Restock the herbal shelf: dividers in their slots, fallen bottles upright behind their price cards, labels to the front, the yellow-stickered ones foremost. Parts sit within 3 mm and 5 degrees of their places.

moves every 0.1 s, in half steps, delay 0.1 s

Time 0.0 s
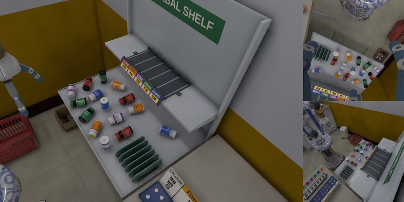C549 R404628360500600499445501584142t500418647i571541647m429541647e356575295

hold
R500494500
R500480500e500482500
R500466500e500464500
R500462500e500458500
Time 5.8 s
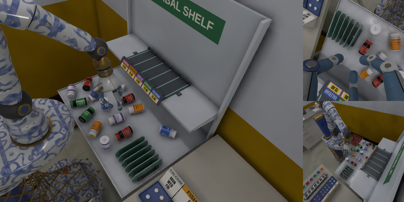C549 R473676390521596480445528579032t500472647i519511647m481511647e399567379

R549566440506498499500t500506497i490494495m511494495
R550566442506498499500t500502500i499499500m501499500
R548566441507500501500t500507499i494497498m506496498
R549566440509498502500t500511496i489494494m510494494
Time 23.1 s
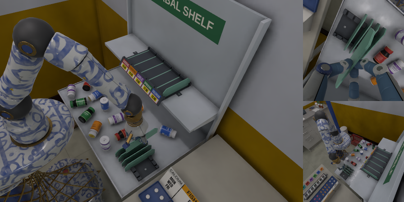C549 R497696368511599510437500578000t500490646i506504645m495504646e430578366

R487410588506490499500
R497418596506494499500
R510432601504496501500
R526446607502498501500
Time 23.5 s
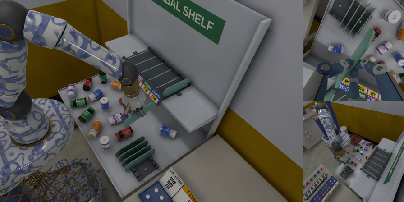C549 R494676387512598514433498574000t500490646i506504645m495504646e418572371

R541464611499502502500
R552478610497504500500
R562488608496506502500
R569496605496510502500
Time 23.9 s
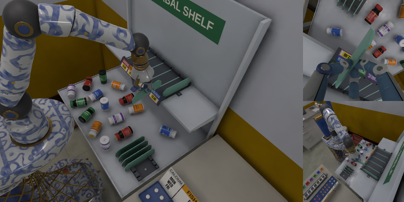C549 R503667411511599512433498575000t500490646i506504645m495504646e425575379

R573502601496512502500
R569508590497510500500
R560514572497508500500
R546518548498506499500
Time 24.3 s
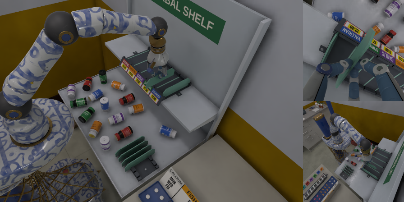C549 R519667433509599507439500580000t500490646i506504645m495504646e442590392

R529520524
R515514510
R506506502
hold
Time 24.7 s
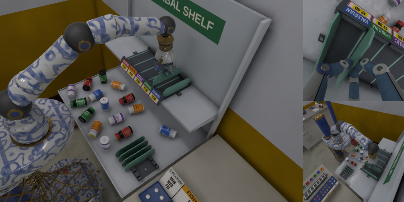C549 R526671440510599506442501581000t500490646i506504645m495504646e449600398

hold
hold
hold
R500500500
R502502501500500497500
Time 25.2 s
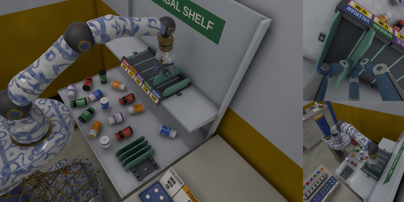C549 R526671440510599506441501581000t500490646i506504645m495504646e449600398

R503506505501500493500
R503508505502500491500
R503508503501500493500
R500508500
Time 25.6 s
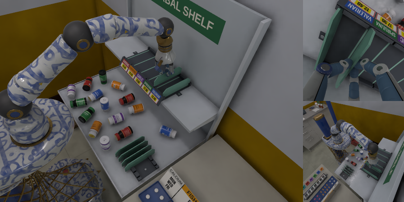C549 R527673441514599506442503581000t500490646i506504645m495504646e447599398

R499508502501500498500
R498508499
R497506497
R497506497
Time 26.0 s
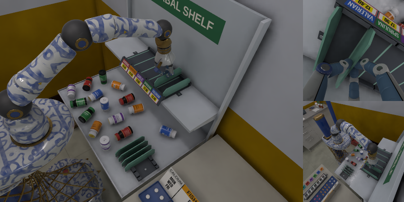C549 R527675441516598507442504581000t500490646i506504645m495504646e447598398

R497506497
R500506500
R502506501499500502500
R503508503497500503500
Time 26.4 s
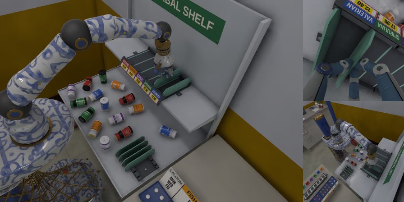C549 R527676441516598507442504581000t500490646i506504645m495504646e447598398

R503510503496500505500
R502510501
R500506500499500502500
R500504500
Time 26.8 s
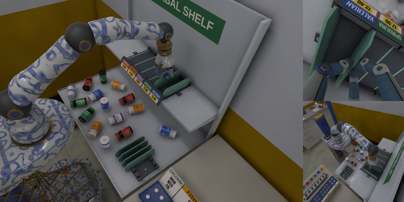C549 R527678441513599505442504581000t500490646i506504645m495504646e449601399

hold
hold
R500500500
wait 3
Rt500512493i487492491m514490490
Rt500504498i495497497m505497497
